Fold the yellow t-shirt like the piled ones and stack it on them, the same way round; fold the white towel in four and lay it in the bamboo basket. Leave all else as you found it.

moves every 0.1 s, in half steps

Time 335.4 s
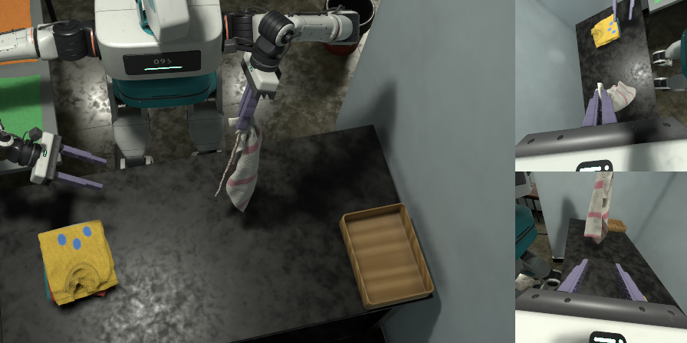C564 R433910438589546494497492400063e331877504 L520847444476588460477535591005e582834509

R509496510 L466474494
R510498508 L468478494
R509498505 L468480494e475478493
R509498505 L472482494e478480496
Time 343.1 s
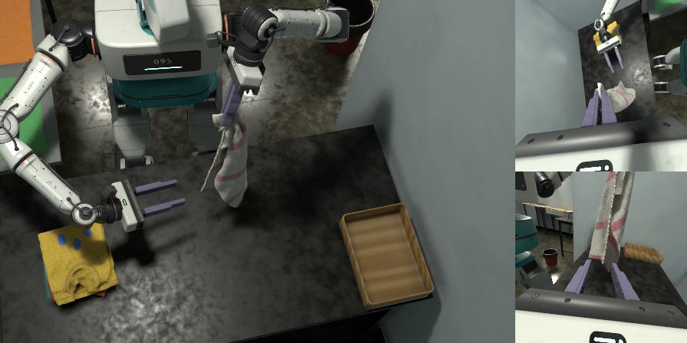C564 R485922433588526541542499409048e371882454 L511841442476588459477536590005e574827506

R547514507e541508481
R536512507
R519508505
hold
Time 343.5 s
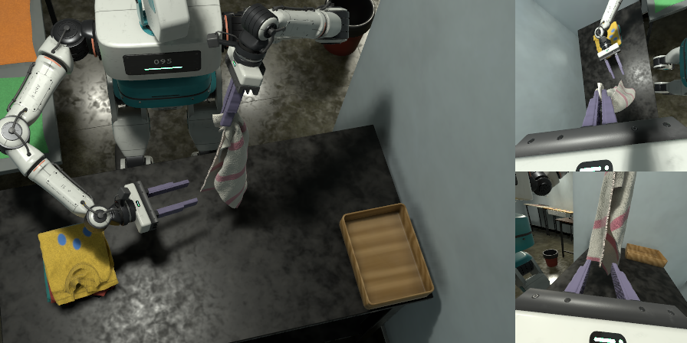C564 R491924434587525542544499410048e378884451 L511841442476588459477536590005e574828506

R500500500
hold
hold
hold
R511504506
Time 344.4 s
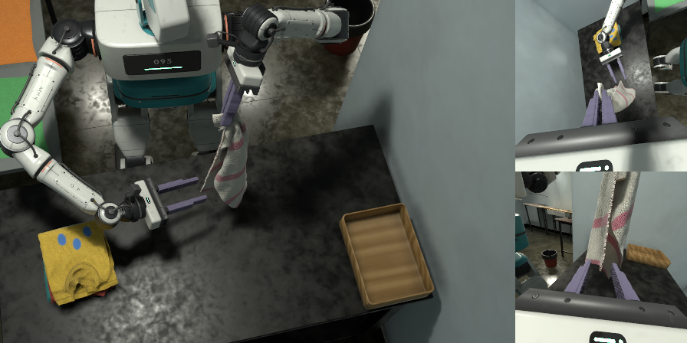C564 R499926438587525542544499410048e381885450 L511841442476588459477536590005e574827506

R536510518
R530508516
R523506513500500500478
R512504507
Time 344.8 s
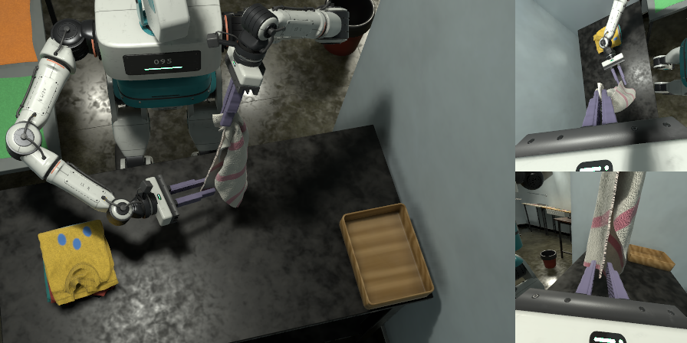C564 R505928441587525542544499410023e385887449 L511841442476588459477536590005e574827506

R506502502
hold
hold
R500500500500500500487
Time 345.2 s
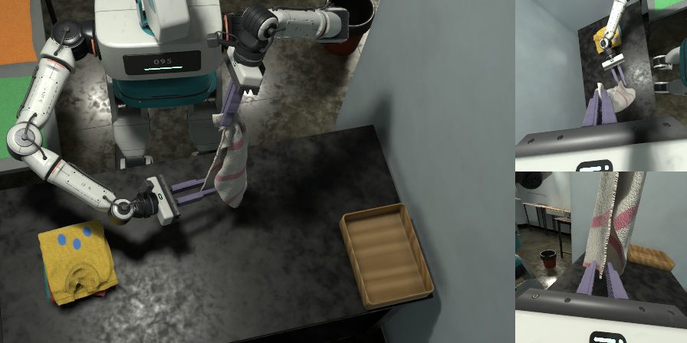C564 R505928441587525542544499410013e385887449 L511841442476588459477536590005e574827506

hold
R500500500500500500489
hold
hold
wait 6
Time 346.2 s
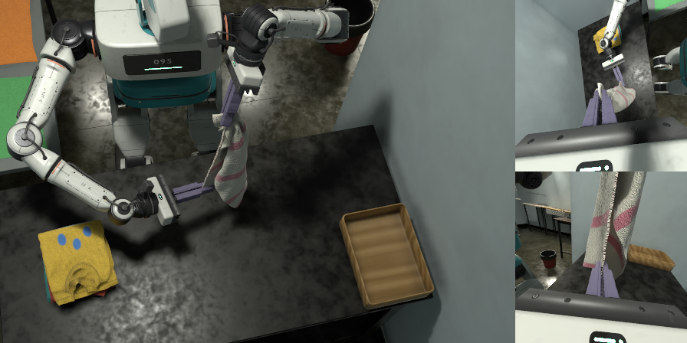C564 R505928441587525542544499410003e385887449 L511841442476588459477536590005e574827506

R489498500497502503500 L511500500
R477494500495504507500e474472505 L522502499
R471492498495506509500e469464508 L526502503499500502500
R471492498495506509500e471466509 L528502504
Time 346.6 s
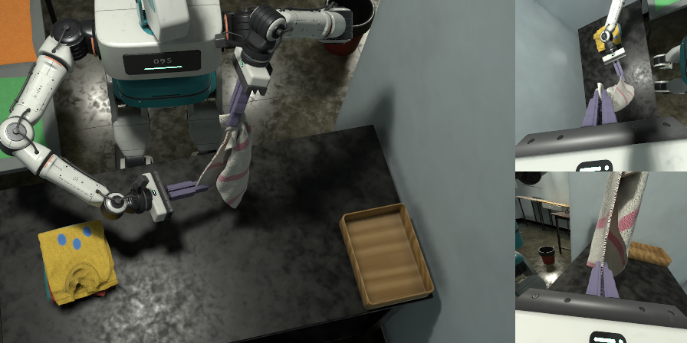C564 R501927441587530539541498409003e380882450 L514841442476588459476536590005e577829507

R472490496494506511500 L530504505499500502500
R470490495493504512500 L531508503501500503500
R468486494491506512500 L533508504501500503500
R465484496491506512500 L533510504500502504500
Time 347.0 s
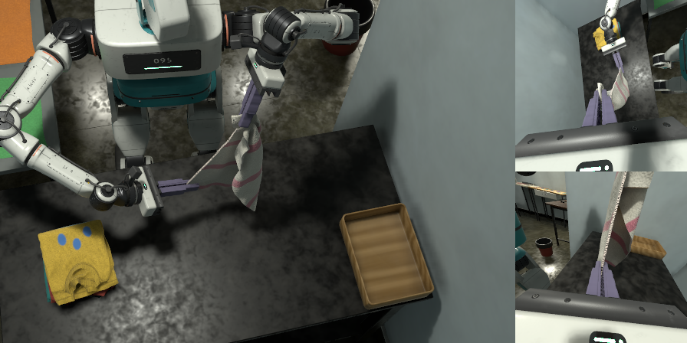C564 R493924440586540532536496407003e374874452 L522843443473587460476534591005e581832509

R465480496493506512500 L534512506
R465480496493508512500 L534514506500500504500
R465476496491508514500 L534516506500500506500
R465474496491508514500 L535518504500502506500
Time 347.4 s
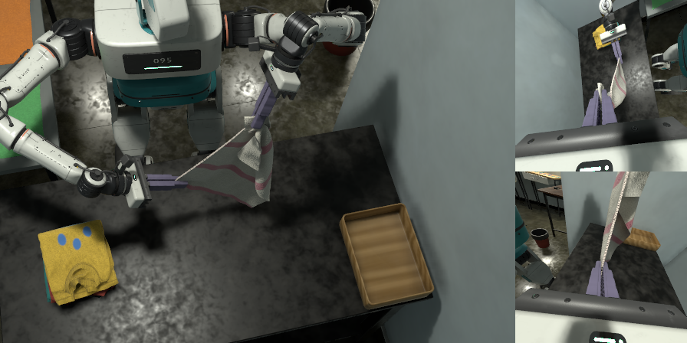C564 R486919439583551524532494405003e368864457 L530846445469586460475533591005e587838512

R466472494491508514500 L535520504500502506500
R465470496490508515500e486440531 L533524504502502507500
R467466496490508515500e489434534 L530526505502502507500e519530522
R470462495490508515500 L530528505502500507500e521528525
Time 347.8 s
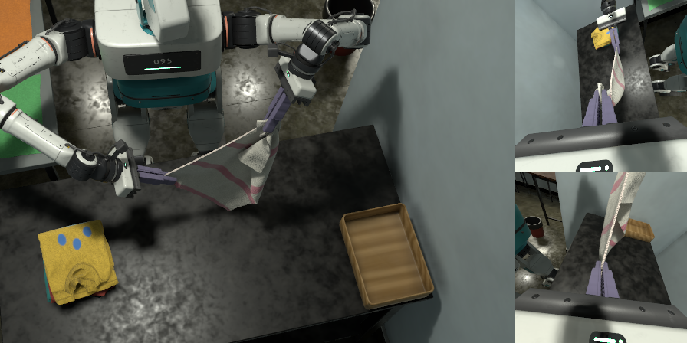C564 R478912438578561515526490404003e364851464 L537852445463585461475531592005e592845516

R472460496490510515500 L528530504501500509500
R472460496489510517500 L528534504501502509500
R474458497489508517500e497452537 L526534503501502509500
R475456497489508517500e496462535 L525534503501502509500
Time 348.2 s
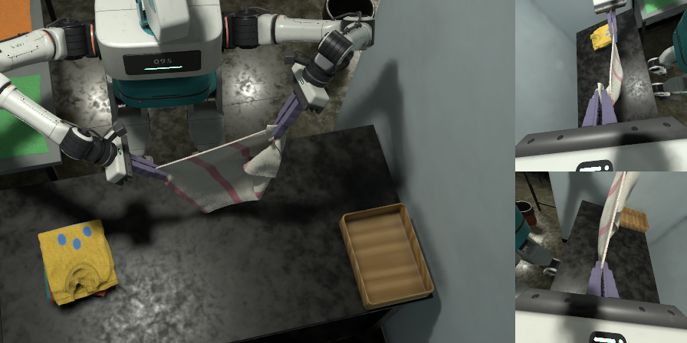C564 R472903437570571504521485403003e363839472 L543860446457582462474529592005e597853521

R478454496490510515500e494466532 L523538502501502509500
R480452497490510515500e498468529 L520540503502502511500
R481452499489510517500e503470527 L518542504502504511500
R484450498489510517500e506472524 L516542502502504511500
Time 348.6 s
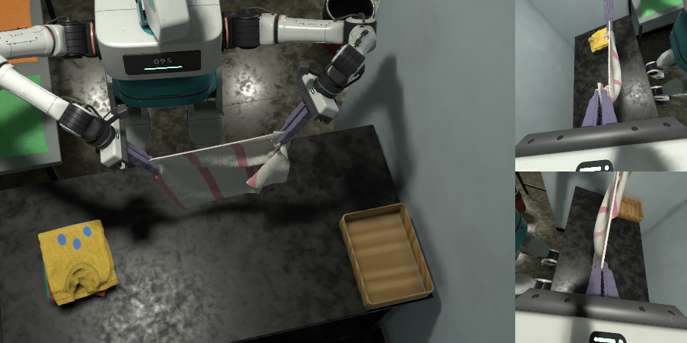C564 R468892437560579493516480403003e363832479 L547869447449578464474526593005e600861527

R488448498489510517500e511472521 L513542500502502511500
R492448499489510517500e515474516 L508542501501502513500
R494446500487510517500e519474513 L506544502501502513500
R496446499487510517500e523472513 L504546501502504511500
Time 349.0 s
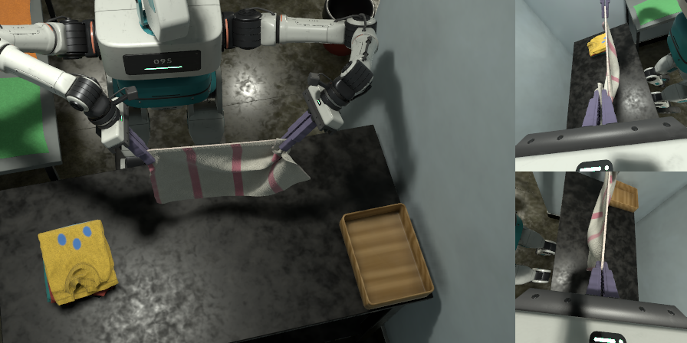C564 R466880436549586482512473404003e366826483 L548878447440573466473522594005e602867532

R500448500490510515500 L500546500502504511500
R502448501490508515500e536468513 L498544499501502513500
R506448500489508517500e538472508 L496544499501502513500
R509448499487510517500e543470510 L492544499501504513500
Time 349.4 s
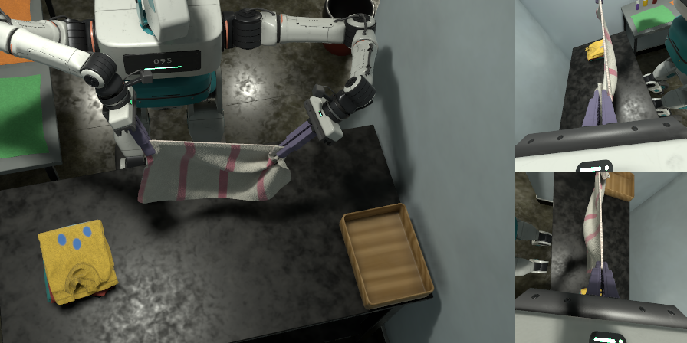C564 R467869436535589472509467406003e374819485 L547888447432566468474518595005e603872536

R513450500488510515500e545472510 L490544498504504512500
R514450503490508515500e547476505 L487540500504504512500
R516454502490508515500e553476507 L484540498501504513500
R519456501491508514500e553480507 L482538497501504513500
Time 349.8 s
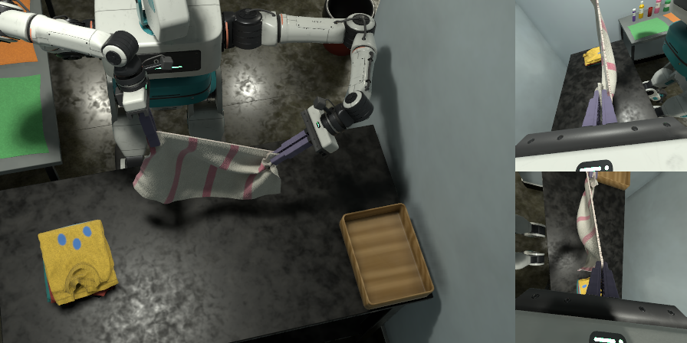C564 R470859437524590464507461408003e385813487 L544896446425560471474515596005e603875538

R521456501492506510500e545488500 L480538497502504511500
R521458501496504505500e537492497 L478536496502504511500
R523460502 L475532497504504512500
R525462503 L475530497502504511500
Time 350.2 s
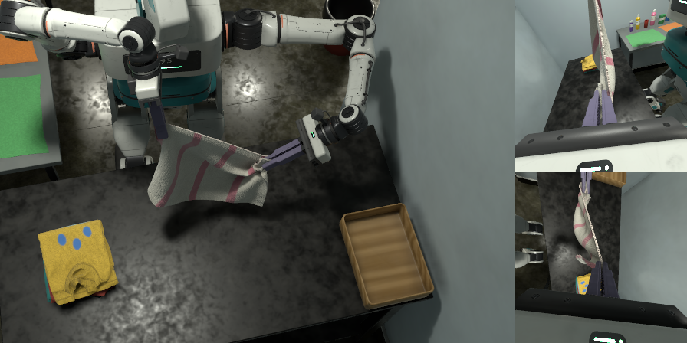C564 R475851437518590460506459409003e395811486 L539903446419552474476510596005e603876537

R525464503 L474530497502504511500
R527466502 L474528497502502511500
R527470502 L474526497502502511500
R526472503 L475524497502504511500
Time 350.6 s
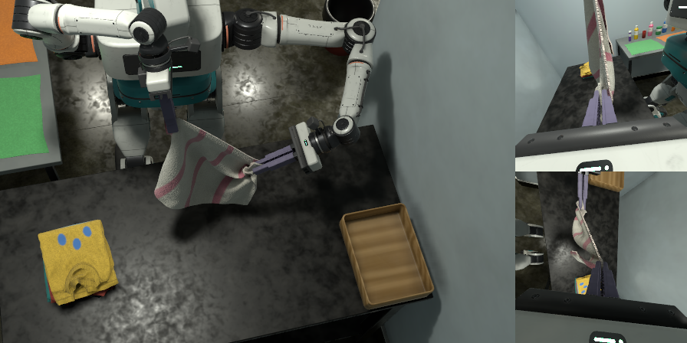C564 R482844438518590460506459409003e403810487 L532908445413542476477507597005e603877535

R526472503 L474522497503504510500
R527474502 L474522497501504509500
R525476501 L475520497501504509500
R523478502 L478518496502502507500
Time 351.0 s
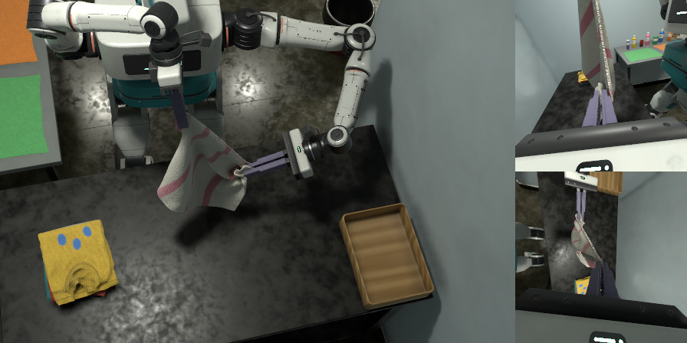C564 R488839439517590461506459409003e410809488 L526911444409534478478504598005e603878532

R523480502 L477518498502502507500
R521482501 L479514499502504507500
R513486500 L489512500
hold
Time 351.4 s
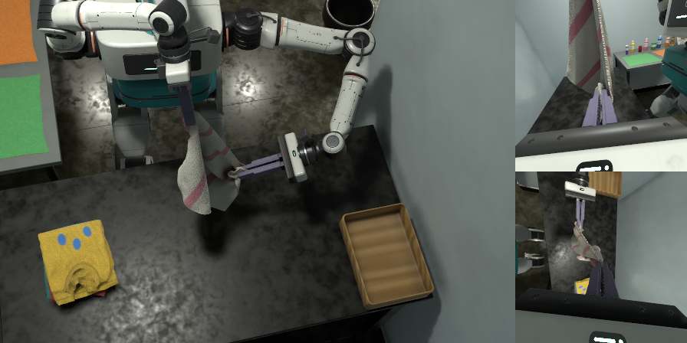C564 R492838440517590461507459409003e416810488 L522913443407530480480502598005e603879529

L500508500
hold
hold
R499492497
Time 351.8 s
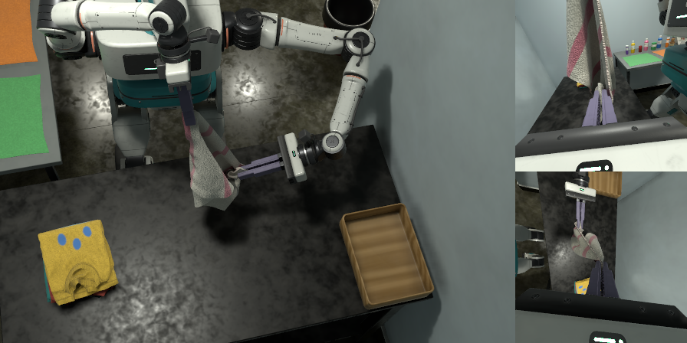C564 R491837440517590460507459409003e416809488 L522913443407530480479502598005e603879529

hold
L501506503501502498513
L501504503
L502500501501500496528
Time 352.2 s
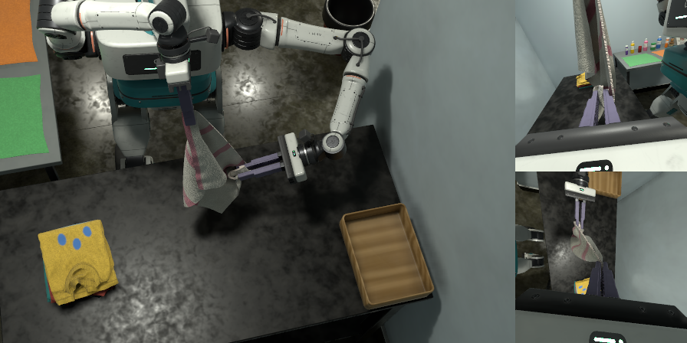C564 R491837440518590460506459409003e416809488 L522913443407530480480502598023e603879529

L507496503
L514490503500502500511
L526492505
L536496507500500500508
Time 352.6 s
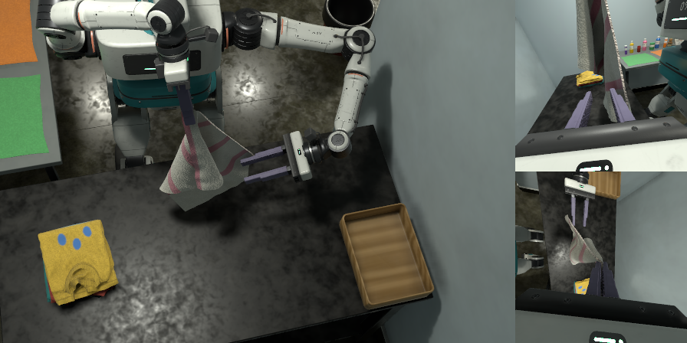C564 R491836440518590460506459409003e415809488 L526911444407530481480502598044e603879530

L546500509
L552506511
L553514511
L552518511
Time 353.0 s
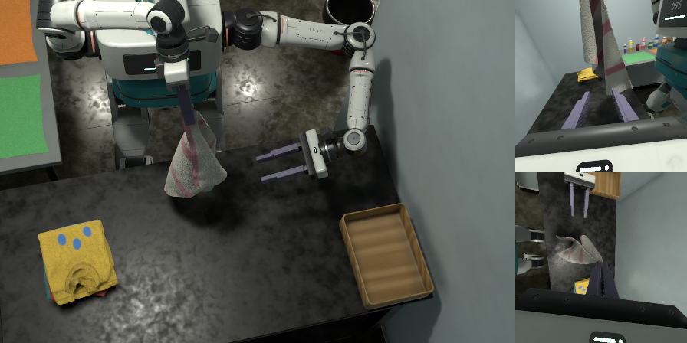C564 R491837440518590460506459409003e415809488 L538913447407531480480502598052e603879534

R500500500498500499500 L543520510
L531520507500500500503
L514512503
hold
